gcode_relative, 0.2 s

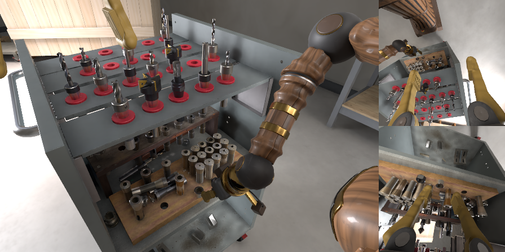R 431 -59 125, 50 1 -87, 0 100 1, 43. L 391 184 584, -3 0 -100, 0 100 0, 100. Camera 152 210 654, 65 -44 -62, -57 -82 -2

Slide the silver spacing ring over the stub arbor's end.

T1 G91 G1 X8.1 Y-0.3 Z-9.0 A-0.3 B-2.7 C0.0 S43.2
